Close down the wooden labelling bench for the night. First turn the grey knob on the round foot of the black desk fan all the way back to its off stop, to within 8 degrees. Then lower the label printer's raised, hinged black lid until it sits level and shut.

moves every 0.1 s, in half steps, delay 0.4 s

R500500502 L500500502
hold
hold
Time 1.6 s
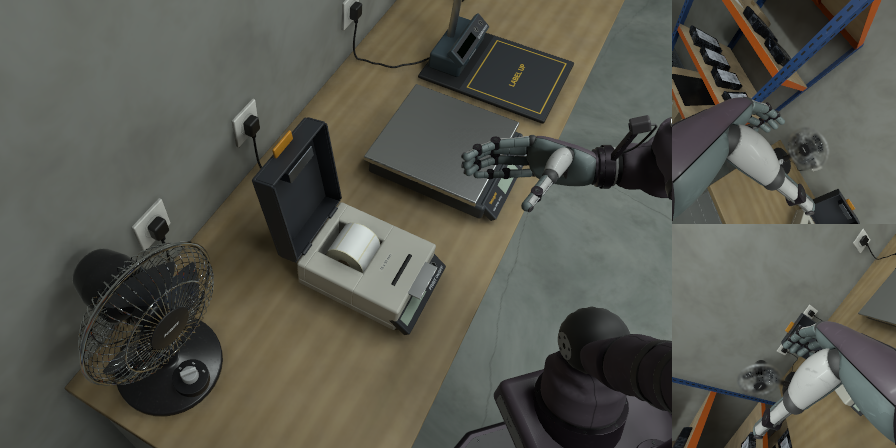C554 R561670393413505451453523585114t515476637i521609641m504609641r487610636l472611618e621666308 L534662267457515589588486545114t515524637i521391641m504391641r487390636l472389618e672664229

hold
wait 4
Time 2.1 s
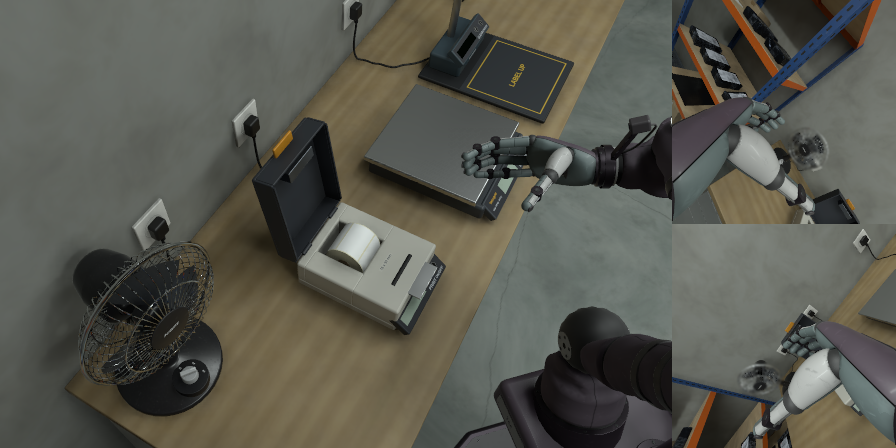C554 R561670393413505451453522585114t515476637i521609641m504609641r487610636l472611618e621666308 L534662267457515589588486545114t515524637i521391641m504391641r487390636l472389618e672664229

hold
hold
hold
hold
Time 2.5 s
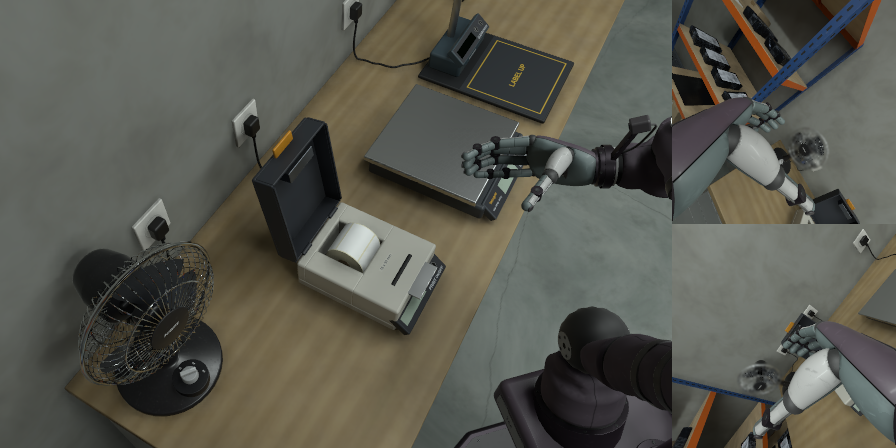C554 R561670393413505451453522585114t515476637i521609641m504609641r487610636l472611618e621666308 L534662267457515589588486545114t515524637i521391641m504391641r487390636l472389618e672664229

hold
hold
hold
hold
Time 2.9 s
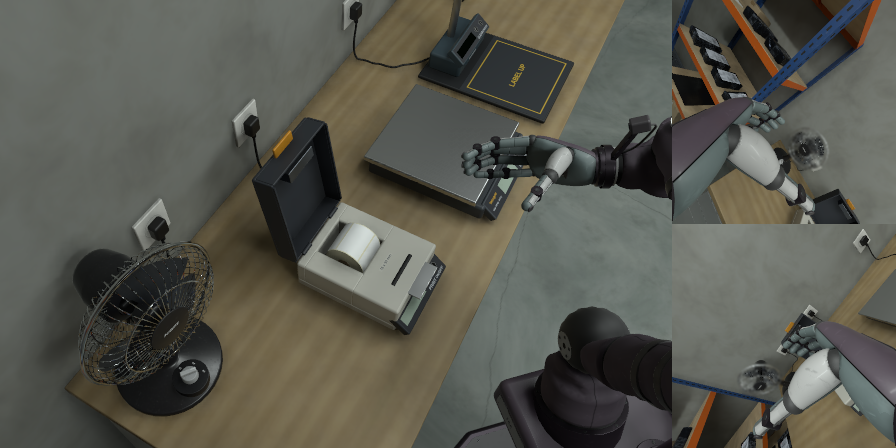C554 R561670393413505451453522585114t515476637i521609641m504609641r487610636l472611618e621666308 L534662267457515589588486545114t515524637i521391641m504391641r487390636l472389618e672664229

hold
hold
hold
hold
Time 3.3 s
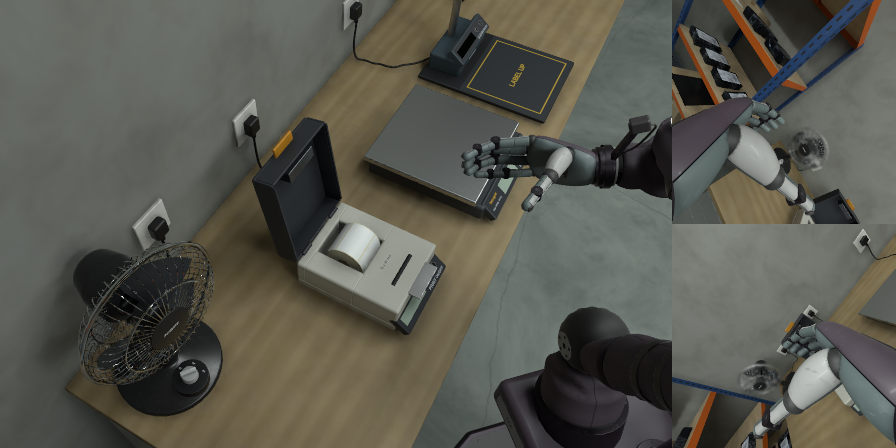C554 R561670393413505451453522585114t515476637i521609641m504609641r487610636l472611618e621666308 L534662267457515589588486545114t515524637i521391641m504391641r487390636l472389618e672664229

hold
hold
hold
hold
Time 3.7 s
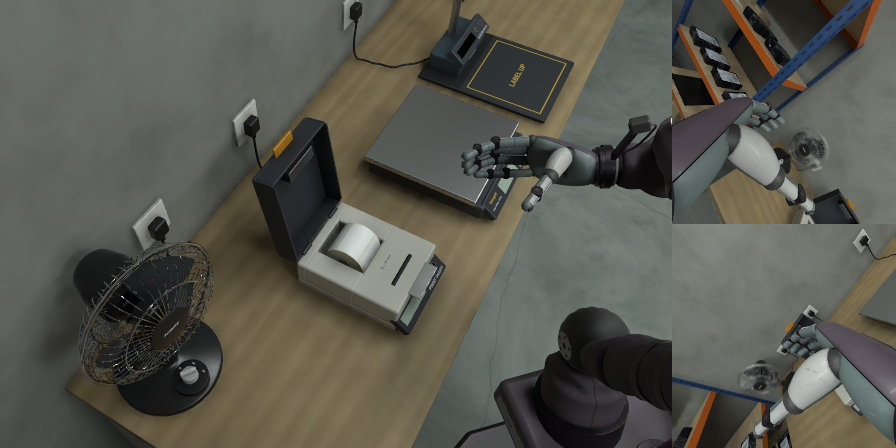C554 R561670393413505451453522585114t515476637i521609641m504609641r487610636l472611618e621666308 L534662267457515589588486545114t515524637i521391641m504391641r487390636l472389618e672664229

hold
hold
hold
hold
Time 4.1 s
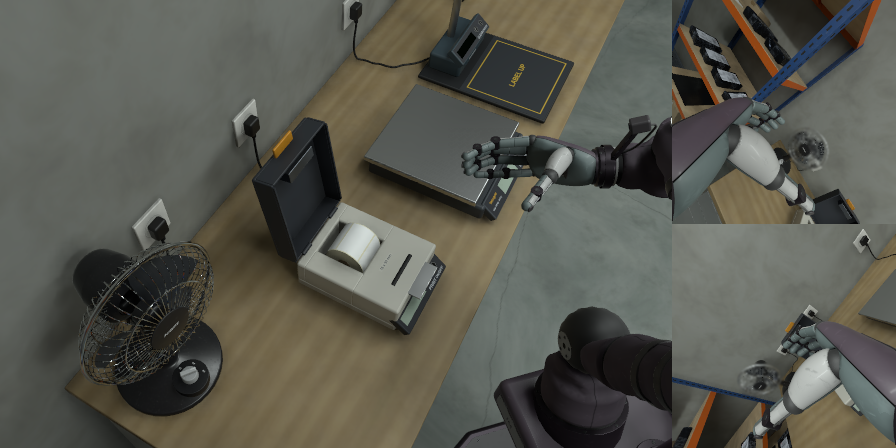C554 R561670393413505451453522585114t515476637i521609641m504609641r487610636l472611618e621666308 L534662267457515589588486545114t515524637i521391641m504391641r487390636l472389618e672664229

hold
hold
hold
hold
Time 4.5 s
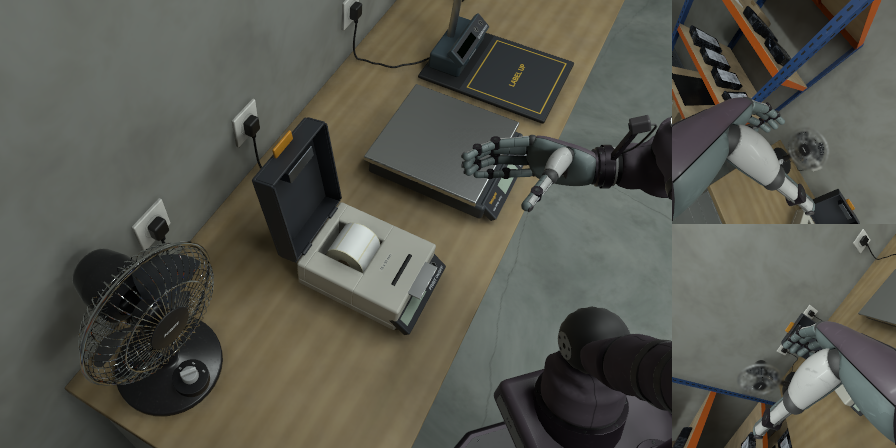C554 R561670393413505451453522585114t515476637i521609641m504609641r487610636l472611618e621666308 L534662267457515589588486545114t515524637i521391641m504391641r487390636l472389618e672664229

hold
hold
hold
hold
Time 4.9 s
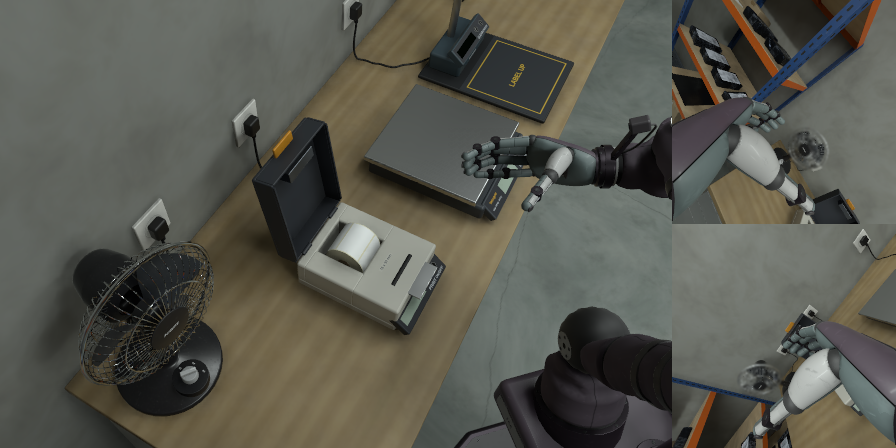C554 R561670393413505451453522585114t515476637i521609641m504609641r487610636l472611618e621666308 L534662267457515589588486545114t515524637i521391641m504391641r487390636l472389618e672664229

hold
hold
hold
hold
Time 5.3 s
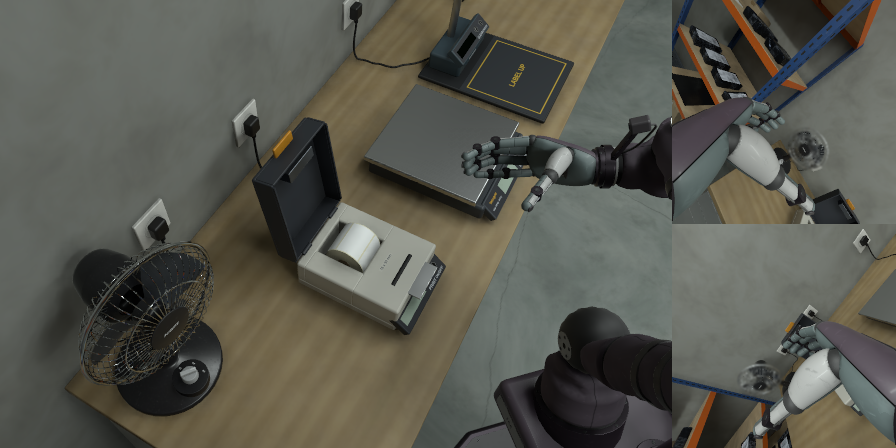C554 R561670393413505451453522585114t515476637i521609641m504609641r487610636l472611618e621666308 L534662267457515589588486545114t515524637i521391641m504391641r487390636l472389618e672664229

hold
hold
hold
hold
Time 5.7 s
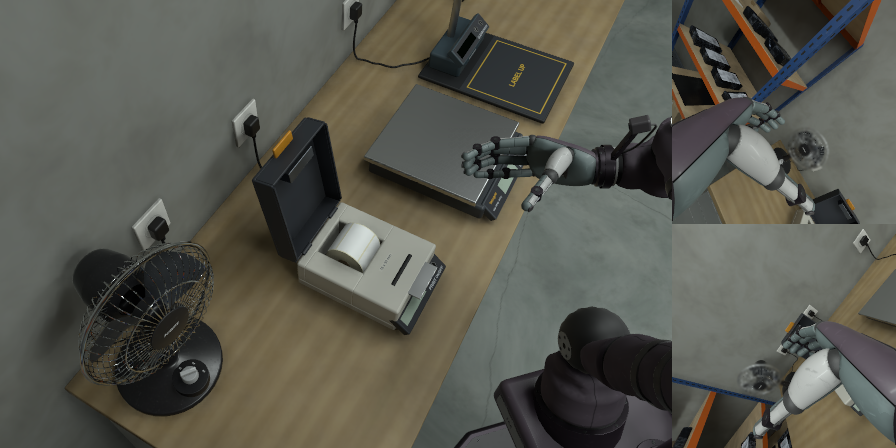C554 R561670393413505451453522585114t515476637i521609641m504609641r487610636l472611618e621666308 L534662267457515589588486545114t515524637i521391641m504391641r487390636l472389618e672664229

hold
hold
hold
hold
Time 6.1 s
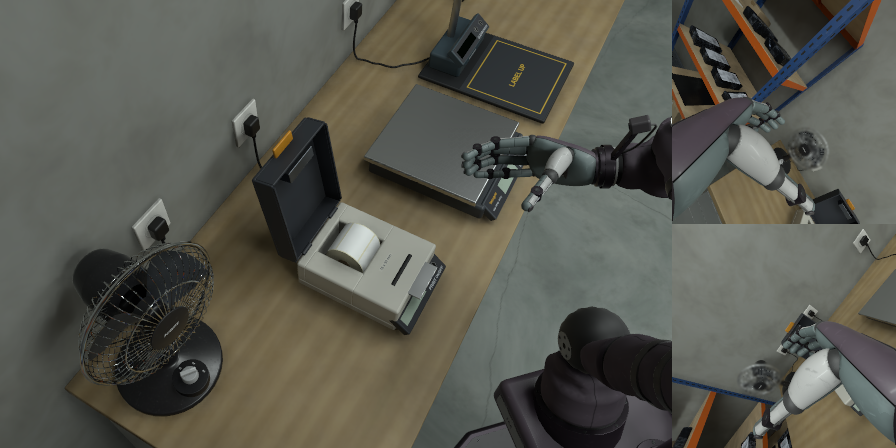C554 R561670393413505451453522585114t515476637i521609641m504609641r487610636l472611618e621666308 L534662267457515589588486545114t515524637i521391641m504391641r487390636l472389618e672664229

Ri499500500m500496500
Ri498500500m500474496r500485502l500494503
Ri496500500m501443477r501450489l498466507
Ri495500500m502435451r503425454l502428488
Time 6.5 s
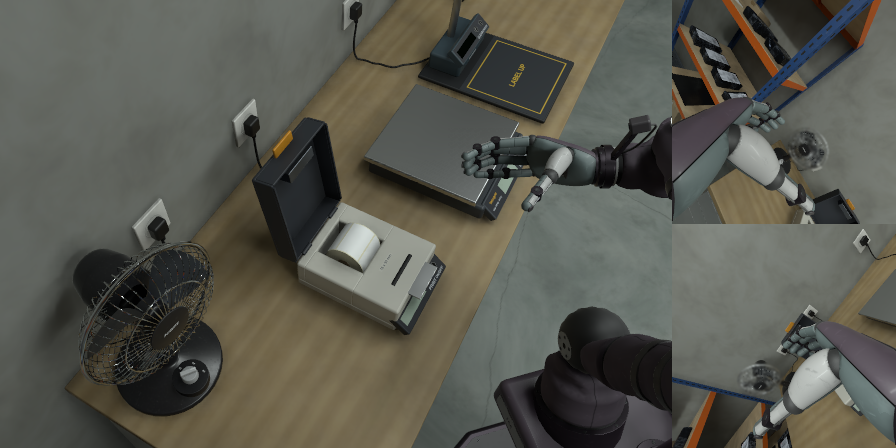C554 R561670393413505451453522585114t515476637i521609641m504609641r487610636l472611618e621666308 L534662267457515589588486545114t515524637i521391641m504391641r487390636l472389618e672664229

Rm502454446r504441437l506427453
Rr503473448l506458442
Rl503492459
Rm500499496r500500493l501503483
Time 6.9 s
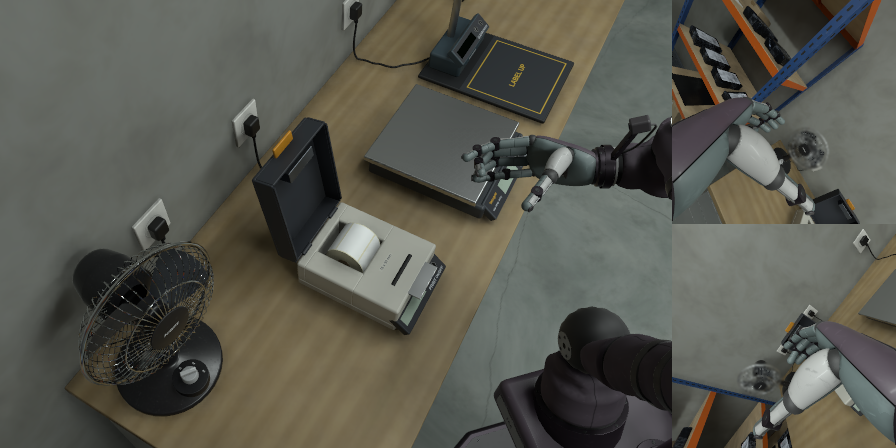C554 R561670393413505451453522585091t515475637i517609641m505553618r488558624l471573625e621666308 L534662267457515589588486545114t515524637i521391641m504391641r487390636l472389618e672664229

Rl501501494
hold
R495502503500500502500t500506502i500493500r500500499
R476512510499502508500t500511502i500488500l500500499
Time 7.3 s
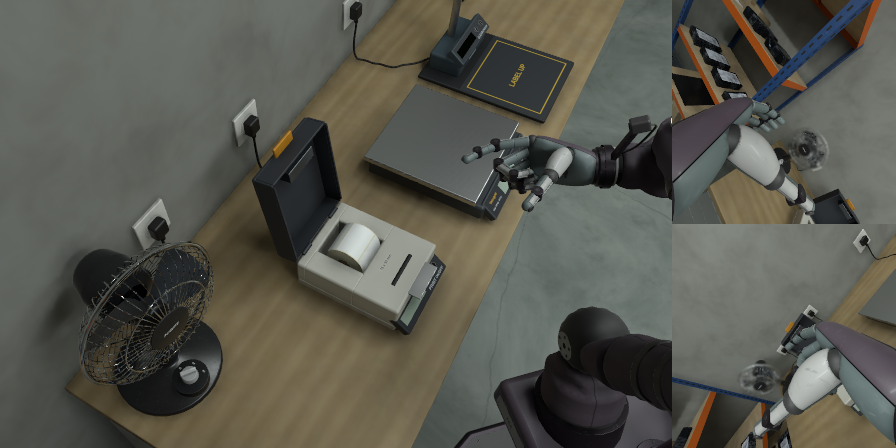C554 R561670393413505451453522585082t515475637i515609641m506535581r491531572l477532566e621666308 L534662267457515589588486545114t515524637i521391641m504391641r487390636l472389618e672664229

R452524520495506517500t500510502i500488500
R419540533491510527500t500513501i500488500e494482525 L500498502
R395552541489512537500t500513500i500488500e492468547
R380560546489514541500t500512500i500488500e487454573
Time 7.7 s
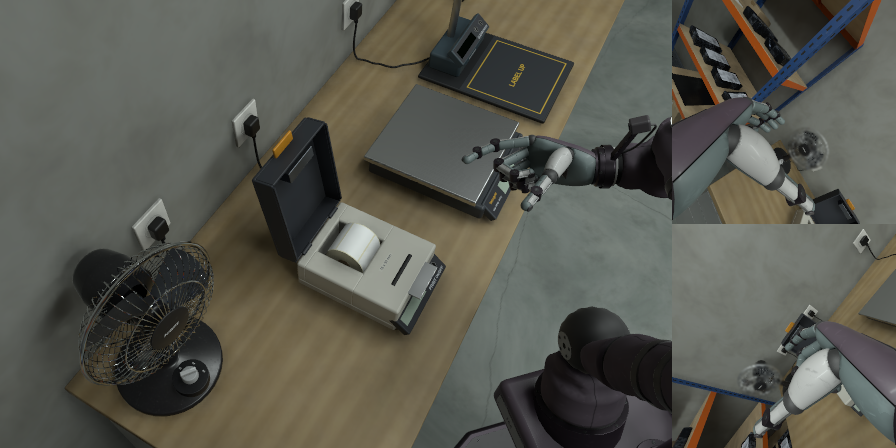C554 R560670393413504451453522585073t515481639i515603641m506535580r491532570l478532563e621666308 L534662267457515589588486545114t515524637i521391641m504391641r487390636l472389618e672664229

R376566547487514540500t500509500i500488500e480444600
R374568547484516534500t500512500i500488500e470442614
R375570543482518523500t500512500i500488500e459448619
R376572535478518510500i500495500e455460606
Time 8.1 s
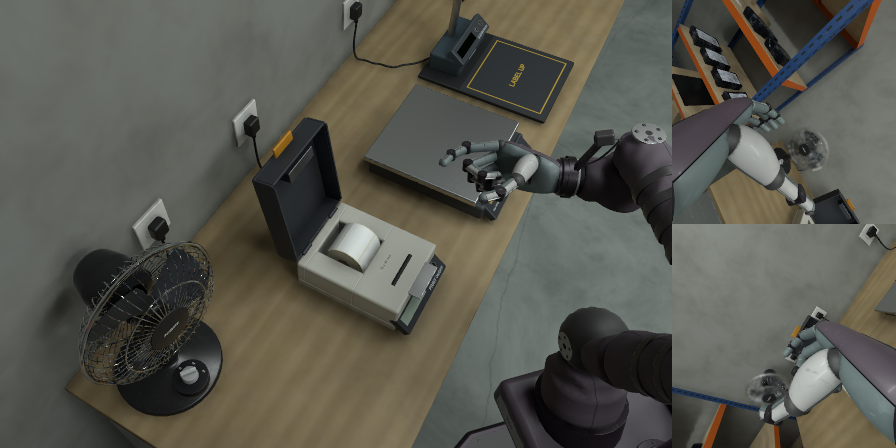C554 R546676399412486455453517587049t515497640i515587641m506535580r491532570l478532562e621662315 L534662267457515589588486545114t515524637i521391641m504391641r487390636l472389618e672664229

R377574527476518498500t500503500e457472586
R385572516473516483500t500502500i500492498m500500498r500501499l500500499e468484557
R395568510471514470500t500498500i500498500m500500499r500501500l500500501e480492535
R410560503470512462500t500501499l500500501
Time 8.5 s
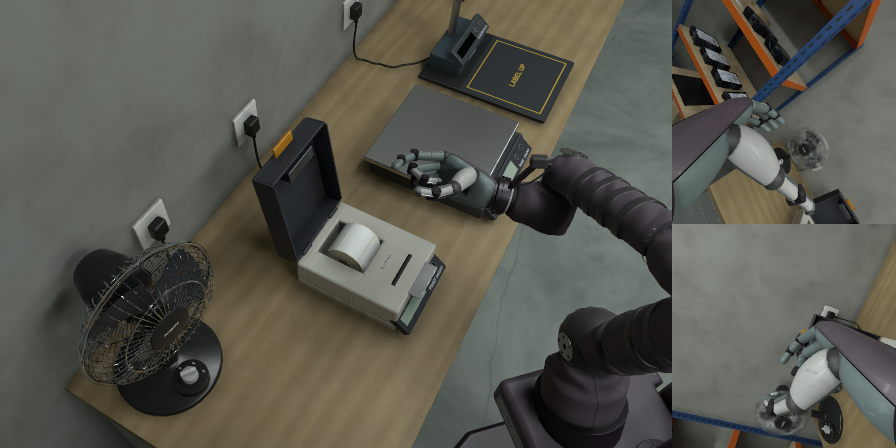C554 R526686407412469465458518589029t515510640i515574641m506535580r491532570l478532562e615653333 L534662267457515589588486545114t515524637i521391641m504391641r487390636l472389618e672664229

R421556496471510458500t500506499i500495499r500499500l500500499
R430550492471508456500t501517497i501482495m501500497r500500496l500500497
R439544489475506457500t500503500i500496499m501500500r500499500l500500499
R453534490480504464500t500495501i500508502m500500501r500500501l500500501
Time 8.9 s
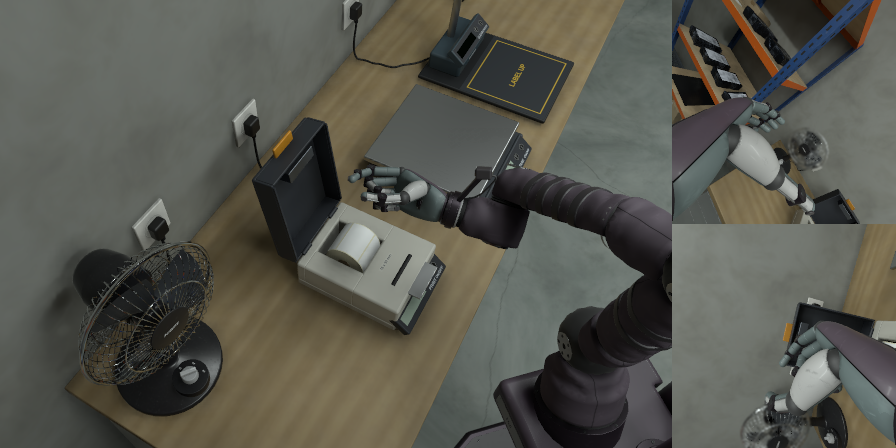C554 R508698410406475476468536587028t515510640i515571640m506535579r491533570l478532563e611651341 L534662267457515589588486545114t515524637i521391641m504391641r487390636l472389618e672664229

R467526490487504471500
R475520492492504478500
R479520490491504480500
R479518490491502482500
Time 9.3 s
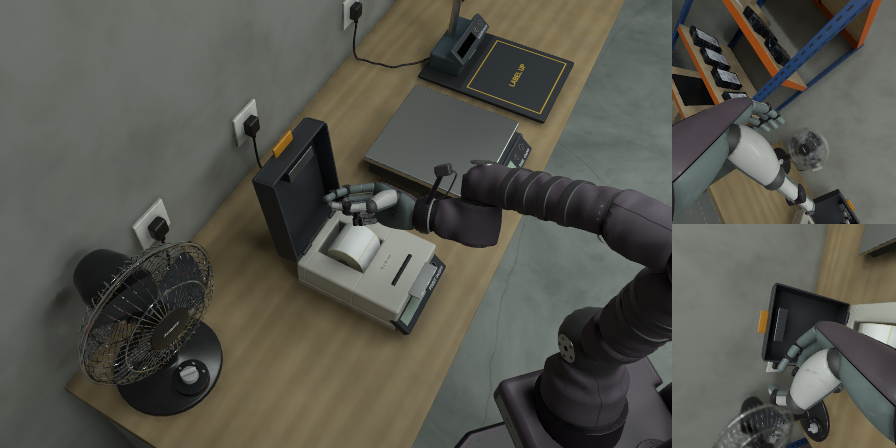C554 R497706408402494481481555581017t515517639i515565639m507535579r491532569l478532562e615650347 L534662267457515589588486545114t515524637i521391641m504391641r487390636l472389618e672664229

R481508495494504487500e538504616
R482504497496504489500e535510624
R481508495498504489500e524516618
R482516489496502487500
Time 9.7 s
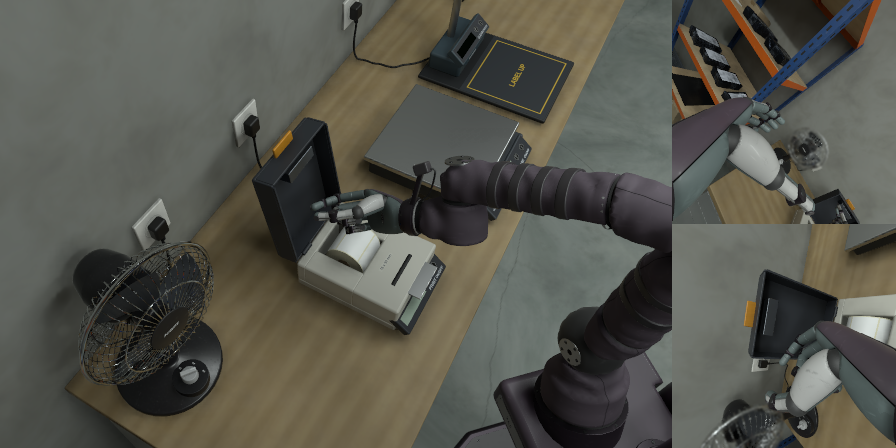C554 R493710407402504483489561578026t515512640i515572641m506535580r491532570l478532562e619649358 L534662267457515589588486545114t515524637i521391641m504391641r487390636l472389618e672664229

R484518485494500487500
R484516485494500487500
R486512487496500489500
R486512487496500489500
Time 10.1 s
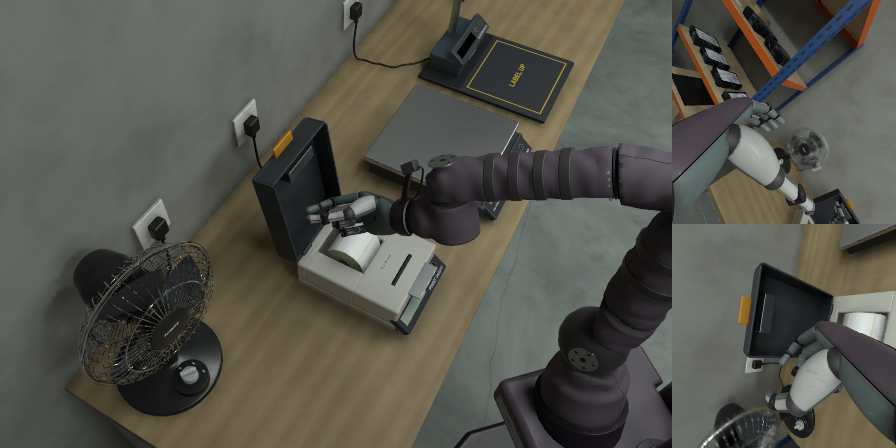C554 R490712406402510485495563577026t515512640i515572641m506535580r491532570l478532562e624651376 L534662268457515589588486545114t515524637i521391641m504391641r487390636l472389618e672664229

R482516485495502485500
R469528468492502474500
R454542449490504464500
R446554428492504456500
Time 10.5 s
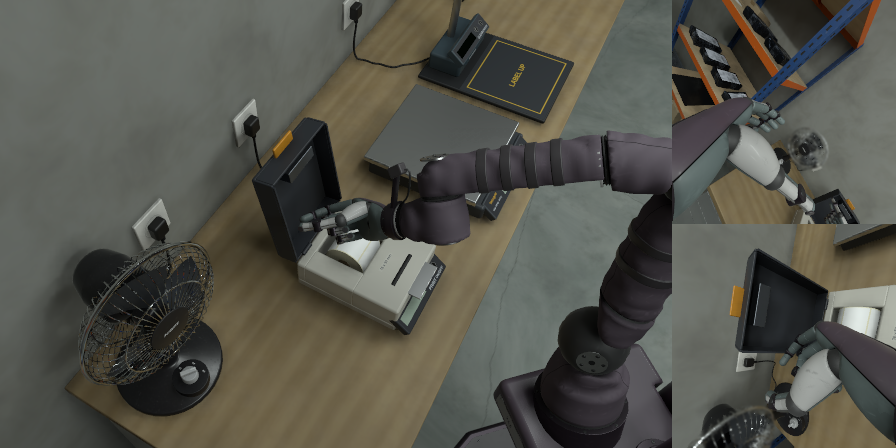C554 R488715404403516485499566576026t515512640i515572641m506535580r491532570l478532562e623652382 L534662267457515589588486545114t515524637i521391641m504391641r487390636l472389618e672664229

R443560411494506452500
R443562397502506454500
R443562386510506457500
R442562380519506463500
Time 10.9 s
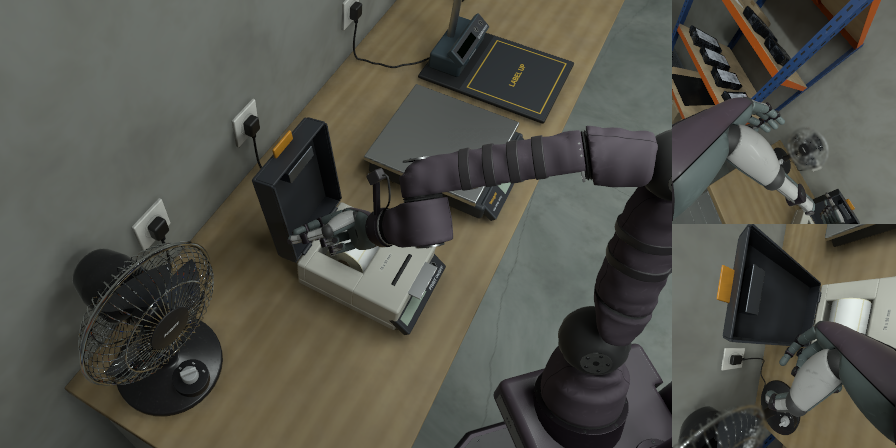C554 R482722398406532486512568572026t515512640i515572641m506535580r491532570l478532562e614653387 L534662268457515589588486545114t515524637i521391641m504391641r487390636l472389618e672664229

R443562376528506470500
R445560375536504480500
R449556375543504487500
R454552380548502494500
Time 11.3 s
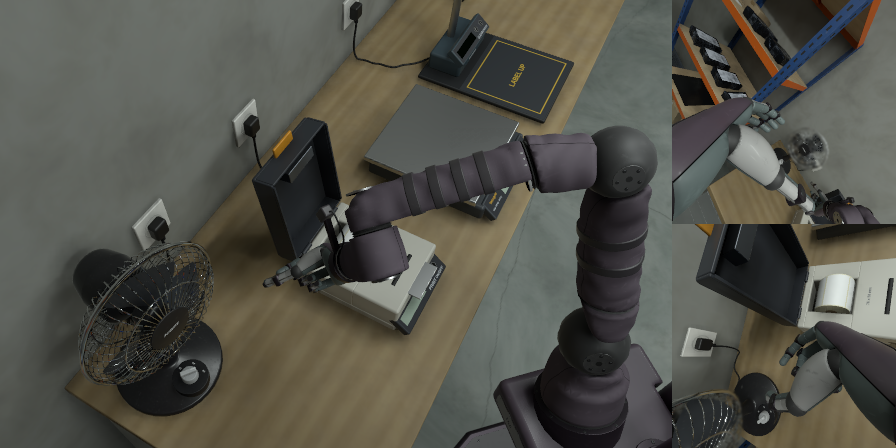C554 R473733381417554490530561573026t515512640i515572641m506535580r491532570l478532562e592656389 L534662267457515589588486545114t515524637i521391641m504391641r487390636l472389618e672664229

R455550387549502496500
R454552394551502499500e383568380
R448556406551502501500
R432564423549504498500
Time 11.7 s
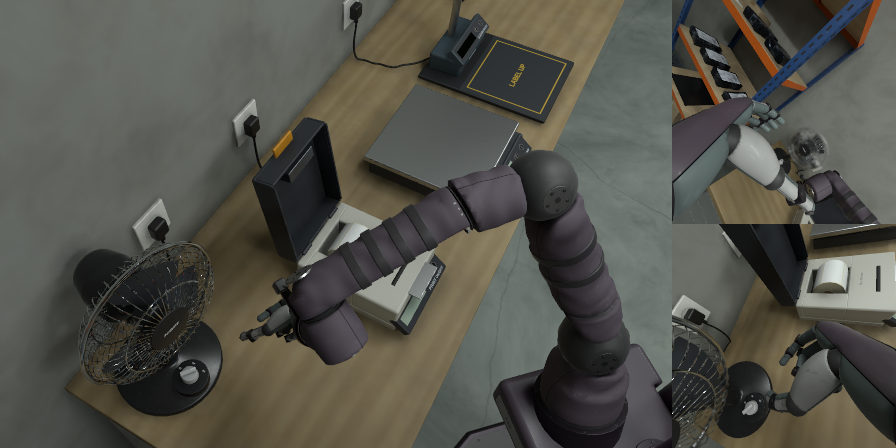C554 R464743363423564504537540583026t515512640i515572641m506535580r491532570l478532562e567664381 L534662267457515589588486545114t515524637i521391641m504391641r487390636l472389618e672664229

R420570449543508495500
R415568489530510493500
R419560520517512493500
R435546535509510495500
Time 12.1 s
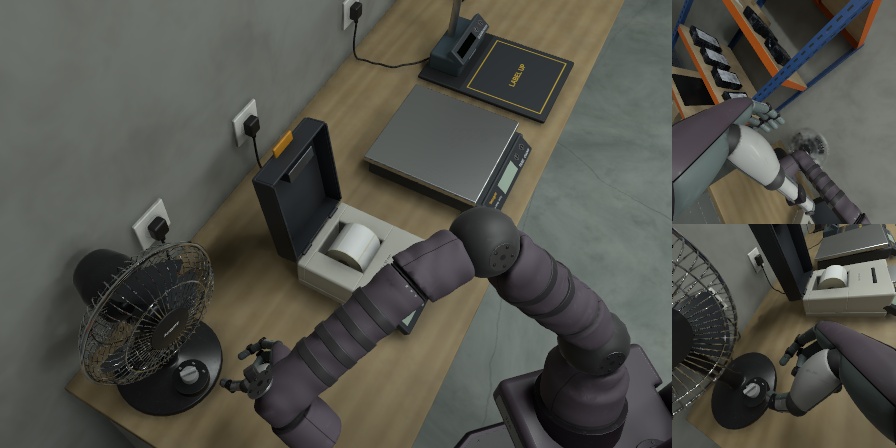C554 R456752348424561522539515591026t515512640i515572641m506535580r491532570l478532562e549676362 L534662267457515589588486545114t515524637i521391641m504391641r487390636l472389618e672664229

R451534534503508496500
R472520523
hold
R497502504500500500500
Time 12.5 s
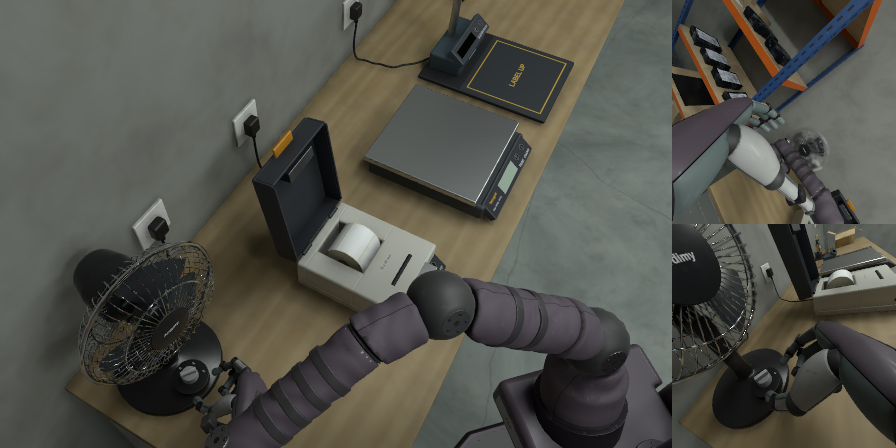C554 R442762348429561535545501589026t515512640i515572641m506535580r491532570l478532562e537692351 L534662267457515589588486545114t515524637i521391641m504391641r487390636l472389618e672664229

hold
R502498500
hold
hold
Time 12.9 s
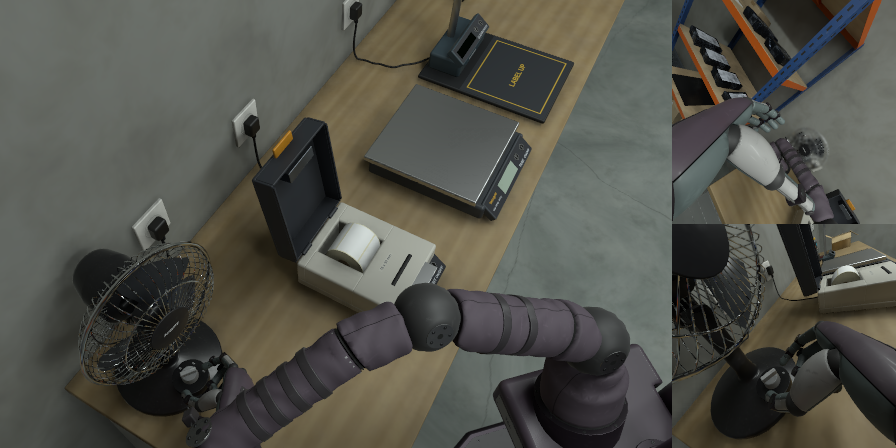C554 R439765351430561537547500589026t515512640i515572641m506535580r491532570l478532562e535697350 L534662267457515589588486545114t515524637i521391641m504391641r487390636l472389618e672664229

hold
hold
R502496502
hold
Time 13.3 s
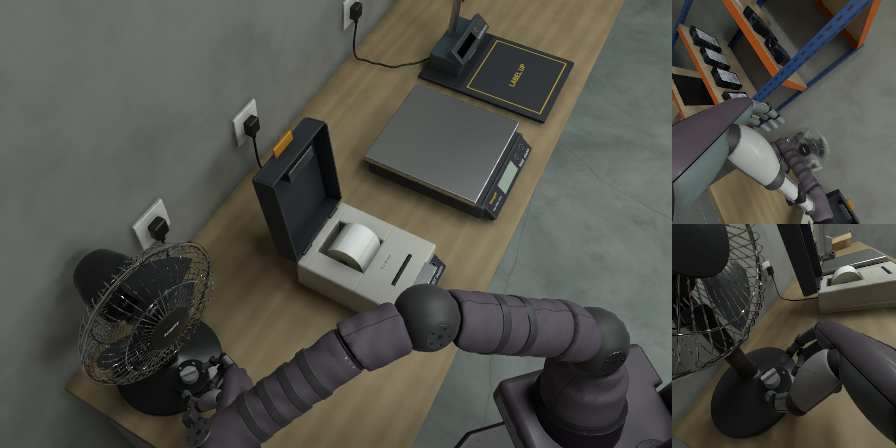C554 R439765351430561537546500589026t515512640i515572641m506535580r491532570l478532562e535697350 L534662267457515589588486545114t515524637i521391641m504391641r487390636l472389618e672664229

R504496503
hold
hold
R502498500
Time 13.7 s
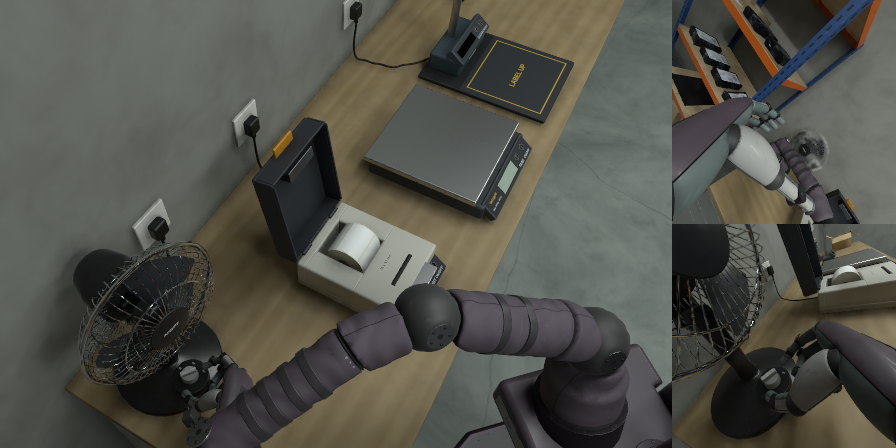C554 R439765351430561537546500589026t515512640i515572641m506535580r491532570l478532562e535697350 L534662267457515589588486545114t515524637i521391641m504391641r487390636l472389618e672664229

hold
hold
hold
hold
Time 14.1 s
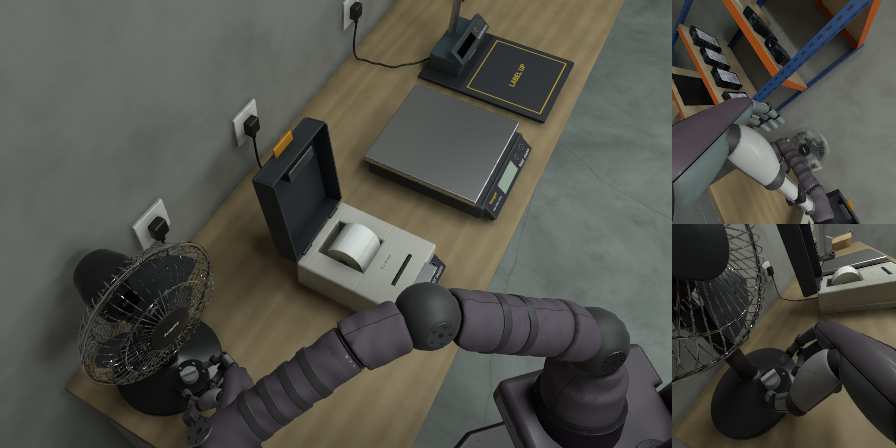C554 R439765351430561537546500589026t515512640i515572641m506535580r491532570l478532562e535696351 L534662267457515589588486545114t515524637i521391641m504391641r487390636l472389618e672664229

hold
hold
hold
hold
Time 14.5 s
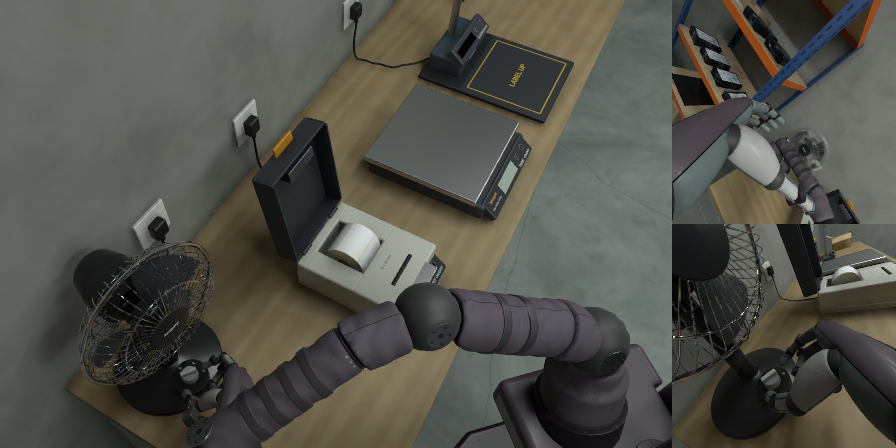C554 R439765351430561537546500589026t515512640i515572641m506535580r491532570l478532562e535696351 L534662267457515589588486545114t515524637i521391641m504391641r487390636l472389618e672664229

hold
hold
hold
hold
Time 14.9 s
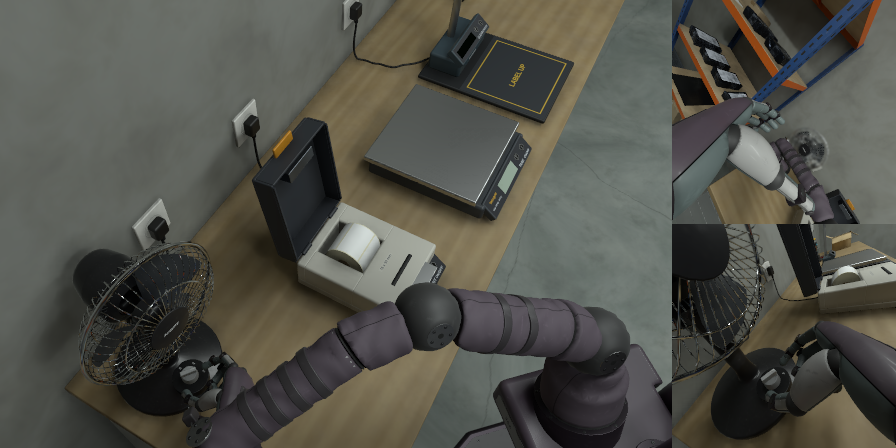C554 R439765351430561537546500589026t515512640i515572641m506535580r491532570l478532562e535696351 L534662267457515589588486545114t515524637i521391641m504391641r487390636l472389618e672664229

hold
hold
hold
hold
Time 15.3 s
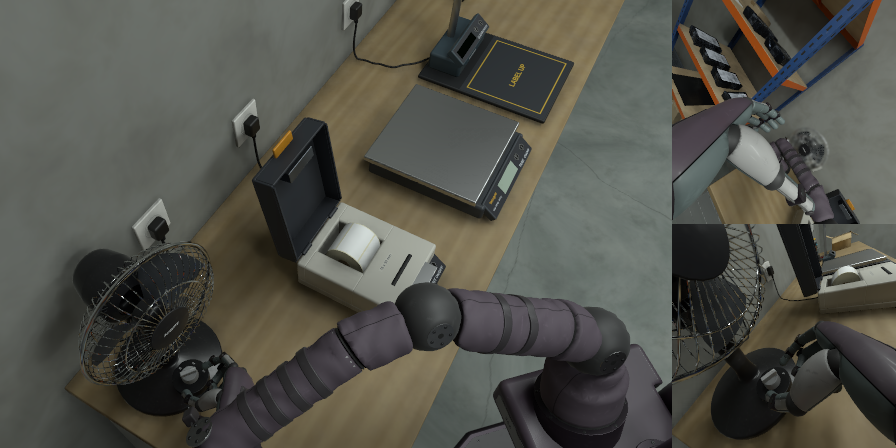C554 R439765351430561537546500589026t515512640i515572641m506535580r491532570l478532562e535696351 L534662267457515589588486545114t515524637i521391641m504391641r487390636l472389618e672664229

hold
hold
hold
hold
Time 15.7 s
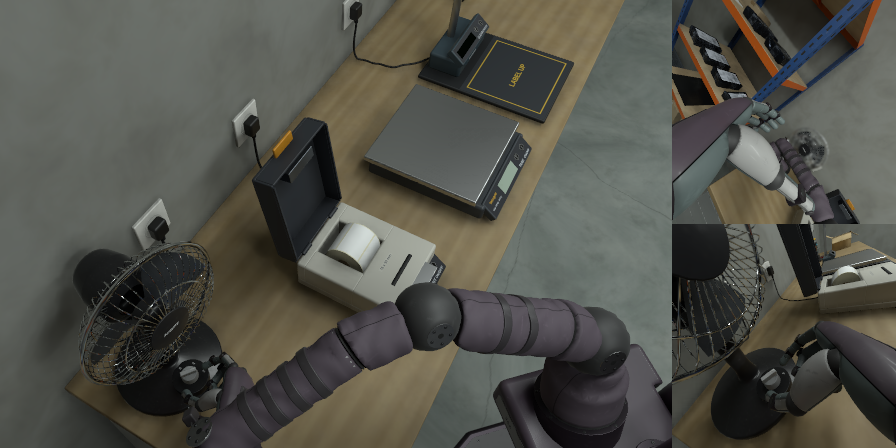C554 R439765351430561537546500589026t515512640i515572641m506535580r491532570l478532562e535696351 L534662267457515589588486545114t515524637i521391641m504391641r487390636l472389618e672664229

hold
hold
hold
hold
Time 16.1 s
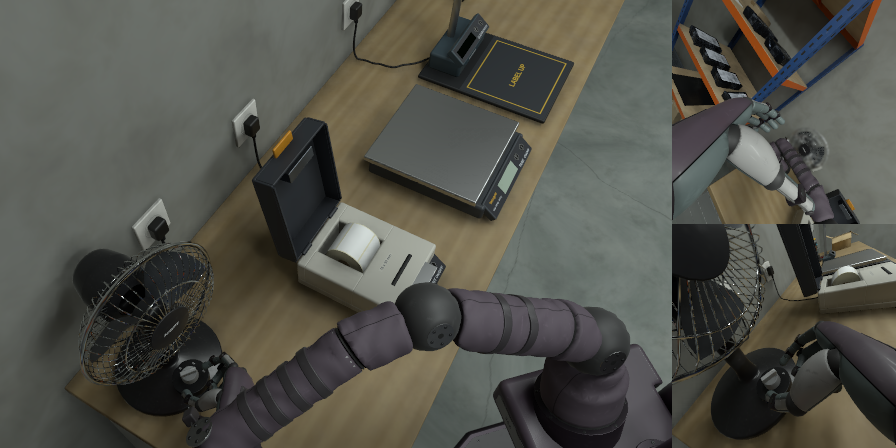C554 R439765351430561537546500589026t515512640i515572641m506535580r491532570l478532562e535696351 L534662267457515589588486545114t515524637i521391641m504391641r487390636l472389618e672664229

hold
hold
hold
R499504506
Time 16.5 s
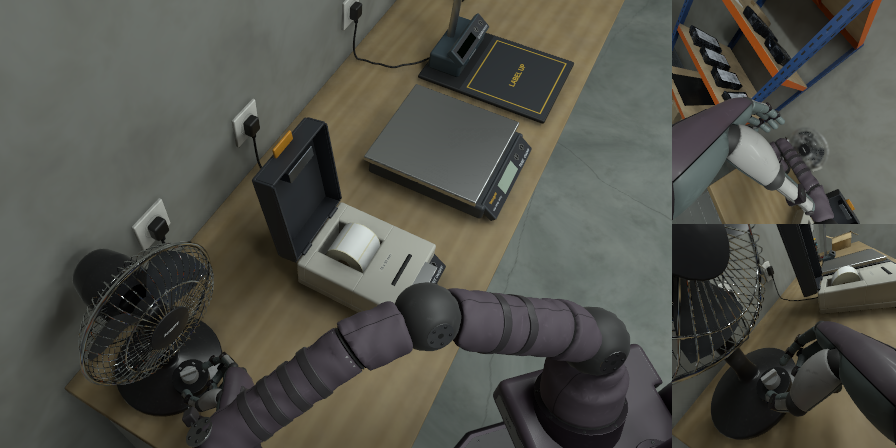C554 R439765351430561537546500589026t515512640i515572641m506535580r491532570l478532562e535696351 L534662267457515589588486545114t515524637i521391641m504391641r487390636l472389618e672664229

R496512513
R488522520
R483528526500502500500t500507500i500495500
R481528525
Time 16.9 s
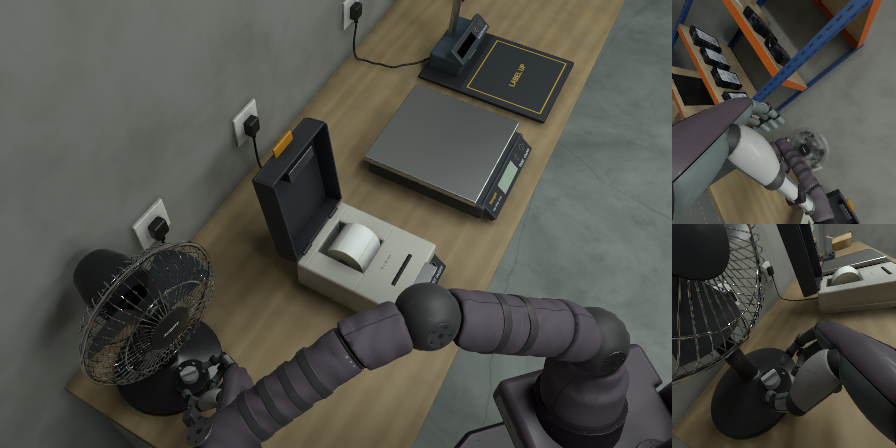C554 R439765351430561537546500589026t515512640i515572641m506535580r491532570l478532562e535696351 L534662267457515589588486545114t515524637i521391641m504391641r487390636l472389618e672664229

R480524521i500495500
R483518513t500504500i500495500
R488510510t500504500i500495500
R493506505i500495500
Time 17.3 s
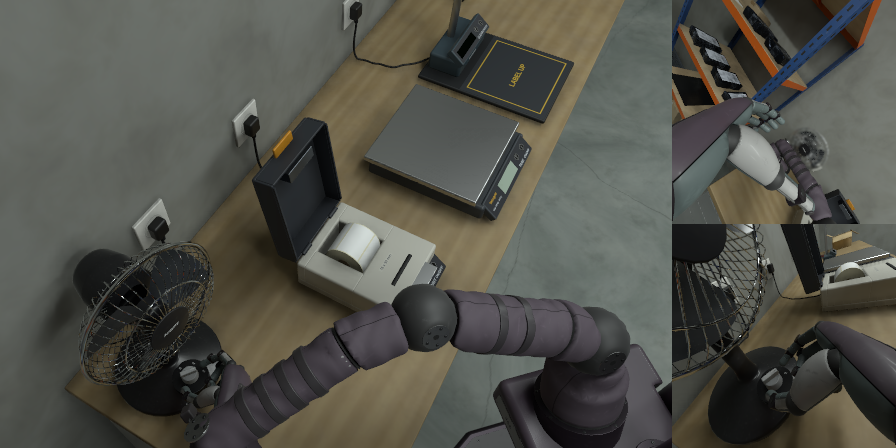C554 R436769355430561537547500588019t515517640i515568641m506535580r491532570l478532562e533700351 L534662267457515589588486545114t515524637i521391641m504391641r487390636l472389618e672664229

Rt500499500i500495500
Rt500504499i500496499
R502500502500496500500t501513497i501488495m500501497r500501497l500500498
R501500504500484500500t501523494i502480492m500500496r500500496l500500497
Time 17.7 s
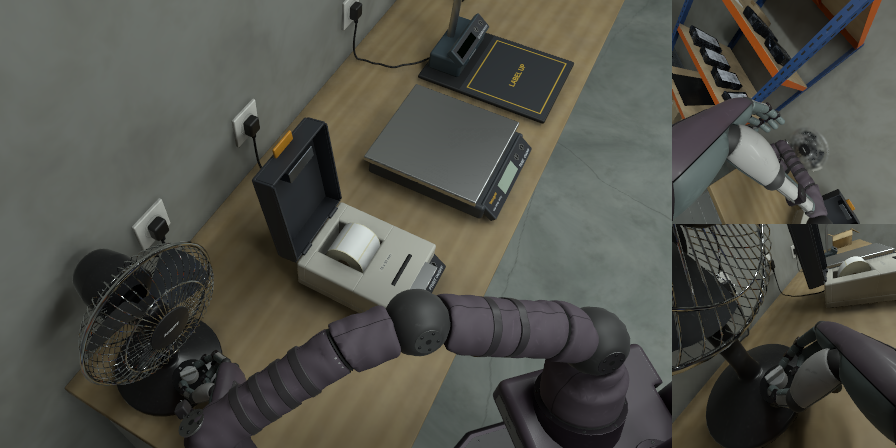C554 R434771356430561537547500588013t515520640i515563641m506535580r491532570l478532562e532703351 L534662267457515589588486545114t515524637i521391641m504391641r487390636l472389618e672664229

R503498509500468500500t502524494i503478491m500500496r500500496
R504498511500456500500m500500496r500501496l500501497
R504498511498450500500m500500496r500501496l500501497
R504498511500448500500i502478491m500500496l500501497
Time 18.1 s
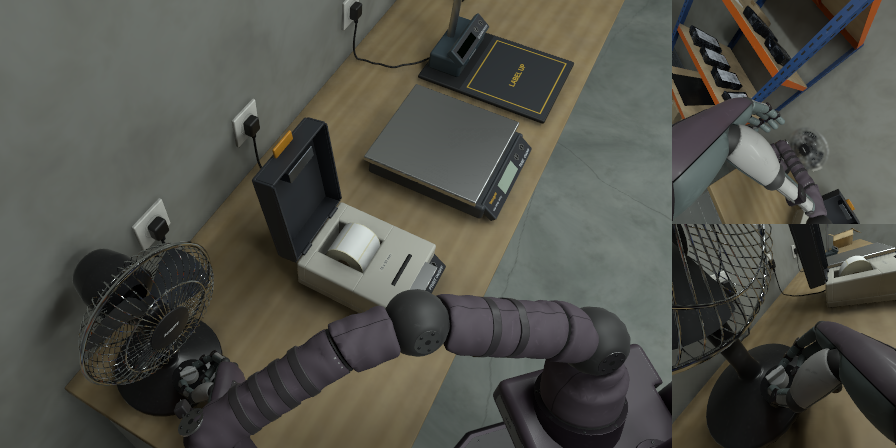C554 R434772357430561536545500589011t516522639i515561640m506535577r491533567l478532561e532702352 L534662267457515589588486545114t515524637i521391641m504391641r487390636l472389618e672664229

R502498513500448500500m500500496r500501497l500501497
R502498513500448500500
R500498512500448500500m501501496r500501497l500501497
R500498512500448500500
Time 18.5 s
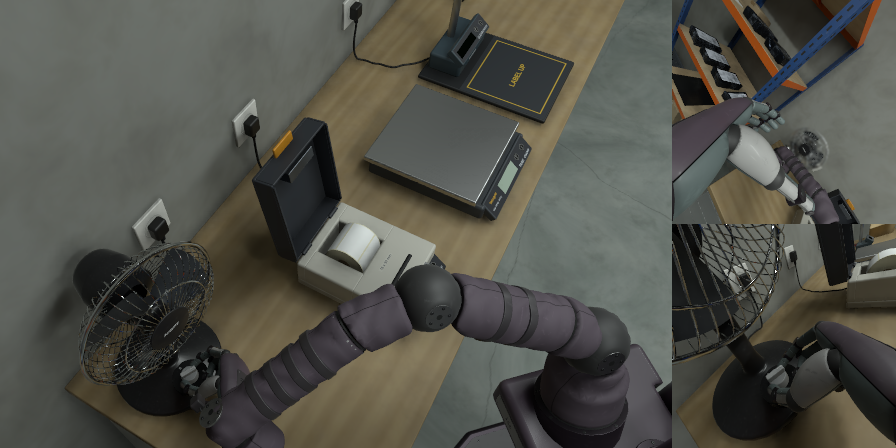C554 R434772357423561517522500598011t516522639i517561640m506535572r491533563l478533557e537692359 L534662267457515589588486545114t515524637i521391641m504391641r487390636l472389618e672664229

R500498512500448500500t501523493m500501497r500501497l500501498
R498498512500448500500
R498498512500448500500m500502498r500502499l499501499
R496496511500446500500
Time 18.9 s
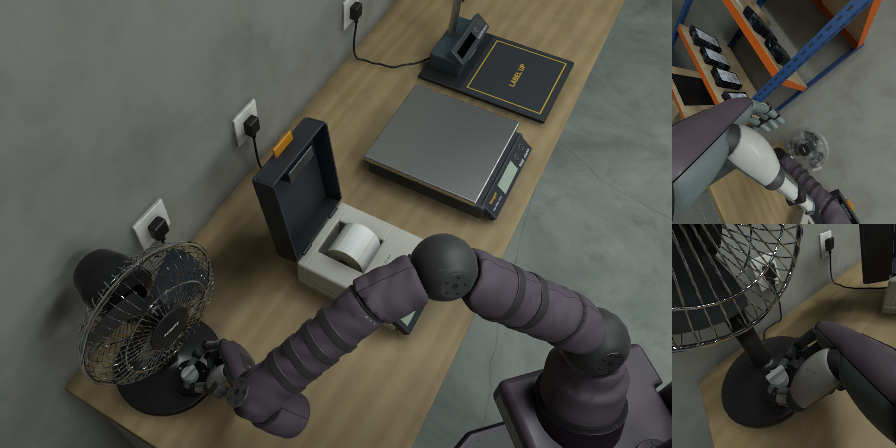C554 R434772357421561495494500600011t516522639i516561640m507536568r491535560l478534554e542684367 L534662267457515589588486545114t515524637i521391641m504391641r487390636l472389618e672664229

R496498511500446500500
R494498511500448500500
R494498509500450502500t502518496i501483494
R497498508500462502500t500506499i500494498
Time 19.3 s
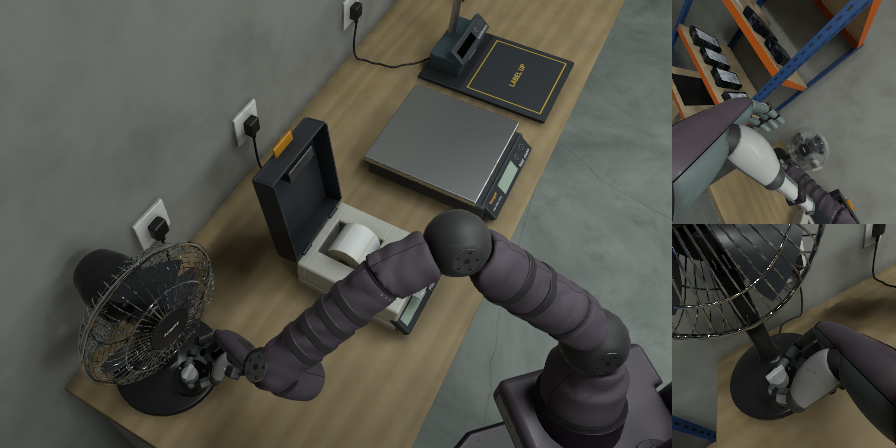C554 R434772358426561473466500594012t516522639i516561640m507538565r491536558l477535552e547680374 L534662267457515589588486545114t515524637i521391641m504391641r487390636l472389618e672664229

Rt500499500i500501500
R502498500500504500500t499498499i500504500
R503496494500526500500t499496499i501506500
R505496493502544500500t499495500i500507501m500498506r500497505l501498504
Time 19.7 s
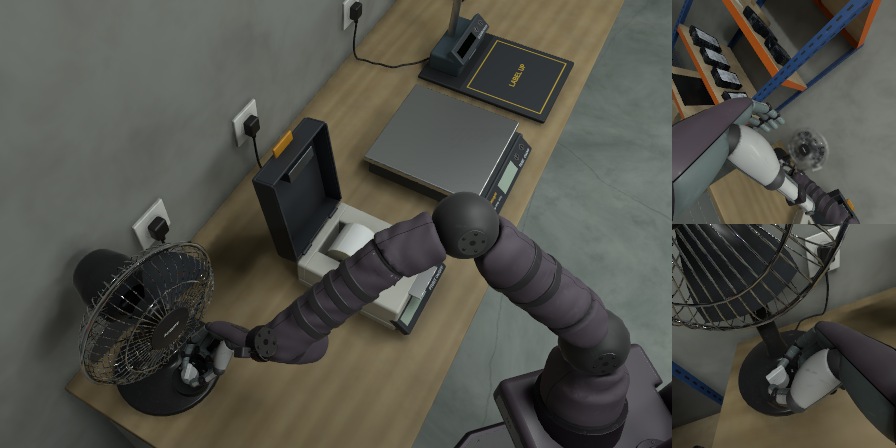C554 R433772358436561454442500581013t516521639i516561640m507538565r491537558l477535552e549679380 L534662267457515589588486545114t515524637i521391641m504391641r487390636l472389618e672664229

R506498491502550500500i499504501m500499507r500498506l501497507
R508500491502552498500m500499507r500498506l501497507
R506500491500552498500m499500507r500499507l500499506
R506498491500554500500m499499506r500498506
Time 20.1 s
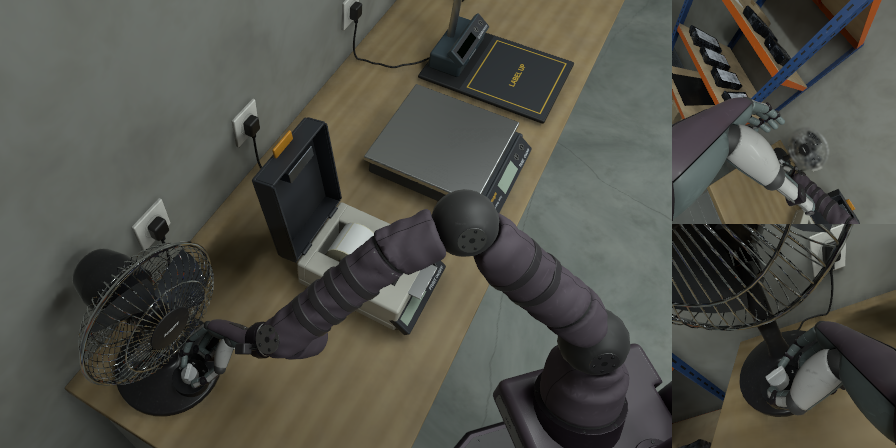C554 R433771358432561458448500585020t515517639i516567640m507538566r491536559l477535553e549679378 L534662267457515589588486545114t515524637i521391641m504391641r487390636l472389618e672664229

R506498491500554500500m500499506
R504498489500554500500r500499502l500500501
R504498490500554500500
R502498490500552500500
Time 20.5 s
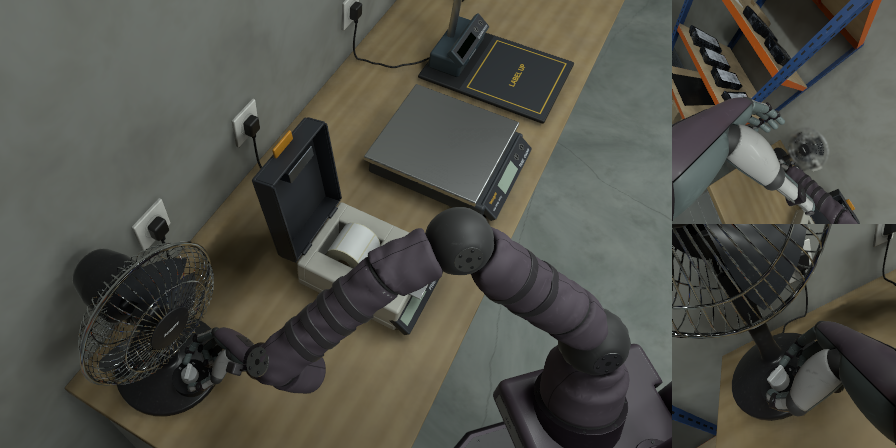C554 R433771358424562480474500597023t515514639i515569641m506536576r491533568l478532561e545681371 L534662267457515589588486545114t515524637i521391641m504391641r487390636l472389618e672664229

R502500490500552500500t500505500i500494500
R502498490500552500500
R502500490500552500500t500505500i500494500
R500498490500552500500t500504500i500494500
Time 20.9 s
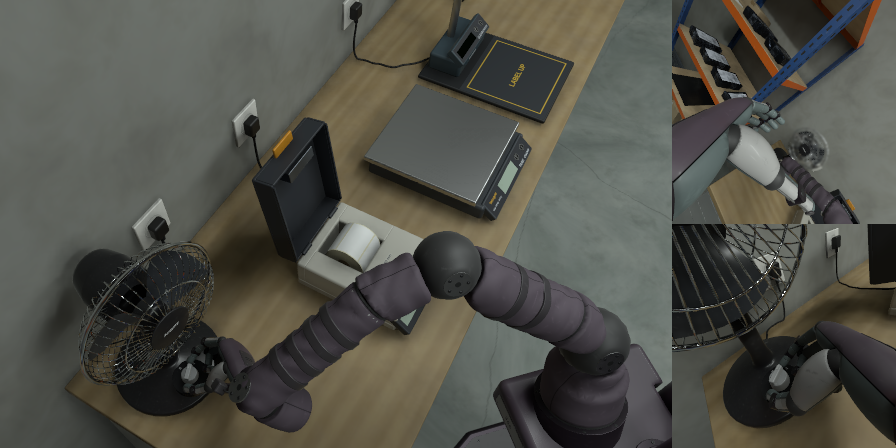C554 R434771358421561503504500600022t515514639i515569641m507535579r491532570l478532562e540686363 L534662267457515589588486545114t515524637i521391641m504391641r487390636l472389618e672664229

R500500490500550502500t500504500i500494500
R501500494500536502500t500499500i500498499
Rt501508499i501490496m500500499r500500499l500500499
R502498498500508500500t501517496i502481492m500500496r500500496l500500497
